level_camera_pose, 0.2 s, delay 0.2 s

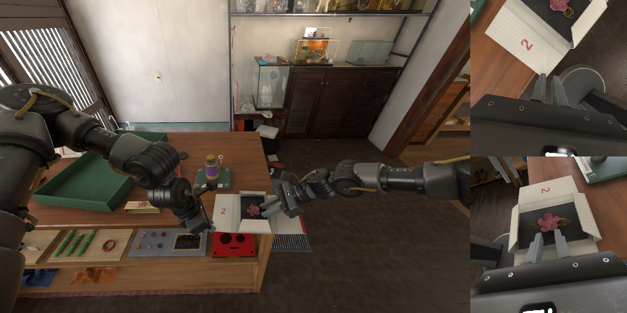R 104 533 378, -78 63 -1, -1 -1 100, 24. L -77 512 306, 35 92 15, 41 0 -91, 13. Base. Camera 554, 0 62 79, 100 0 0
R526633345422563499499499600024 L481628326535592515541500409013 B500500500

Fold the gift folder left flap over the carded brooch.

R526636344424565499499500600024 L475634327550586502504500400013
